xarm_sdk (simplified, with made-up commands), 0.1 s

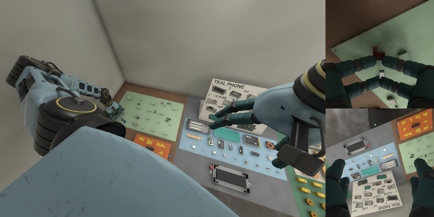R 280 -54 488, 0 0 -100, 0 100 0, 112, tips 19 -66 131, 19 66 131, -19 66 131, -19 -66 131. L 225 546 14, -1 -17 -99, 100 -9 1, 6, tips 19 10 110, 19 -12 110, -19 -6 107, -19 6 107. Base. Camera 108 44 718, 43 32 -84, 60 -80 0
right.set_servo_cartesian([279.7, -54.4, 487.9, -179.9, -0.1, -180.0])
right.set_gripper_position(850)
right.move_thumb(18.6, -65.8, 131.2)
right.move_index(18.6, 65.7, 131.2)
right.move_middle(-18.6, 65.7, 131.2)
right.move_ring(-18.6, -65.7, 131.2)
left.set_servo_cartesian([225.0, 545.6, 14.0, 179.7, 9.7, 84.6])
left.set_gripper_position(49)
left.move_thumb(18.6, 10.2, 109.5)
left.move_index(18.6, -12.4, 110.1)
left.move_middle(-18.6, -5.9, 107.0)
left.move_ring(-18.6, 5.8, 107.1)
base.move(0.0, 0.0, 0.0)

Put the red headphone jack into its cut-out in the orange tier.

right.set_servo_cartesian([279.8, -54.1, 487.9, -180.0, -0.1, -180.0])
left.set_servo_cartesian([225.3, 537.4, 16.1, 179.8, 9.8, 85.1])
left.set_gripper_position(0)
left.move_thumb(18.6, 5.5, 105.6)
left.move_index(18.6, -3.1, 104.0)
left.move_middle(-18.6, -1.7, 103.9)
left.move_ring(-18.6, 1.6, 103.9)
base.move(0.2, 0.1, 0.0)
